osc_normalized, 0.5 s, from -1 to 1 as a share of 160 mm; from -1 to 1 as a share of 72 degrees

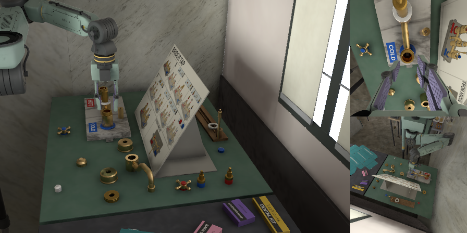R 510 94 873, 0 0 -100, 99 -12 0, 39. Base. Camera 427 -1116 1456, 22 86 -46, 97 -24 2

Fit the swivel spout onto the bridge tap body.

[0.077, -0.429, 0.023, -0.002, 0.000, -0.566, 0.14, 0.000, 0.000, 0.000]
